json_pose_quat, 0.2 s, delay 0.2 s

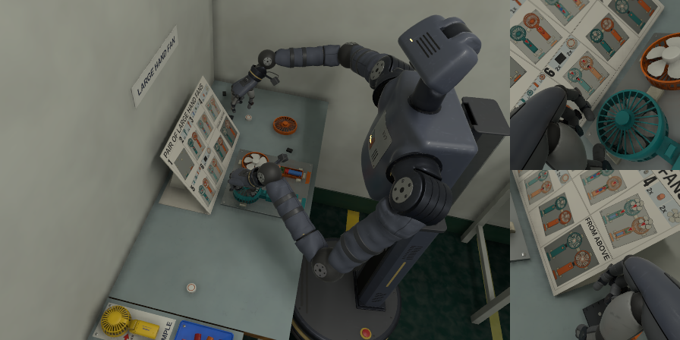R 532 -438 106, 2 2 -100, 84 53 3, 34, tips 15 12 125, 15 80 125, 6 44 74, -10 40 66, -21 40 59. L 488 -52 71, 3 -2 -100, -82 57 -4, 20, tips 17 -22 106, 19 -71 108, 6 -44 65, -10 -42 58, -22 -41 53. Base. Camera 440 779 1169, 1 -65 -76, -100 -8 6
{"right": {"position": [0.532, -0.438, 0.106], "rotation": [0.005, 0.482, 0.876, 0.014], "gripper": 0.034, "thumb": [0.015, 0.012, 0.125], "index": [0.015, 0.080, 0.125], "middle": [0.006, 0.044, 0.074], "ring": [-0.010, 0.040, 0.066], "little": [-0.021, 0.040, 0.059]}, "left": {"position": [0.488, -0.052, 0.071], "rotation": [0.008, -0.466, 0.885, -0.016], "gripper": 0.020, "thumb": [0.017, -0.022, 0.106], "index": [0.019, -0.071, 0.108], "middle": [0.006, -0.044, 0.065], "ring": [-0.010, -0.042, 0.058], "little": [-0.022, -0.041, 0.053]}, "base": [0.000, 0.000, 0.000]}

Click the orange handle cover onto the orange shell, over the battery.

{"right": {"position": [0.547, -0.504, 0.097], "rotation": [0.012, 0.558, 0.829, 0.019], "gripper": 0.027, "thumb": [0.015, 0.017, 0.125], "index": [0.015, 0.075, 0.125], "middle": [0.006, 0.043, 0.074]}, "left": {"position": [0.520, 0.042, 0.067], "rotation": [0.006, -0.474, 0.881, -0.014], "gripper": 0.023, "thumb": [0.017, -0.020, 0.106], "index": [0.017, -0.073, 0.108], "middle": [0.006, -0.044, 0.073], "ring": [-0.010, -0.041, 0.063], "little": [-0.022, -0.040, 0.058]}}
